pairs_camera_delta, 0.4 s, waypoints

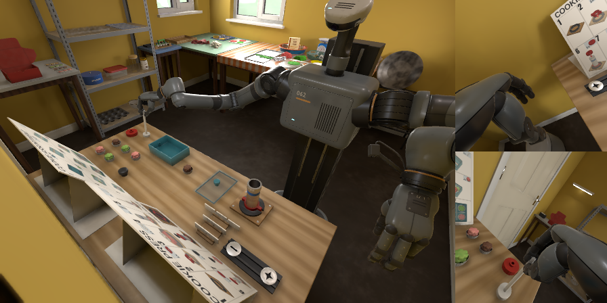R -402 -185 1048, -40 72 57, -88 -48 -1, 0, tips 16 37 123, 24 55 125, 6 53 124, -13 40 64. L 316 193 452, -5 82 58, 49 -48 73, 60, tips 17 -8 124, 27 -85 124, 6 -84 125, -13 -40 67. Base. Camera 647, 2 -79 -62

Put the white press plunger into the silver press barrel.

R: position x=+1 y=-29 z=-22 rotation rx=+0.0 ry=+0.0 rz=+0.0 grip=-1 thumb thumb_x=+1 thumb_y=+7 thumb_z=-2 index index_x=-1 index_y=-6 index_z=-2 middle middle_x=+0 middle_y=-3 middle_z=-1 ring ring_x=+0 ring_y=+0 ring_z=-5 | L: position x=+0 y=+0 z=+0 grip=+1 thumb thumb_x=+0 thumb_y=+0 thumb_z=+0 index index_x=+0 index_y=+0 index_z=+0 middle middle_x=+0 middle_y=+0 middle_z=+0 ring ring_x=+0 ring_y=+0 ring_z=+0
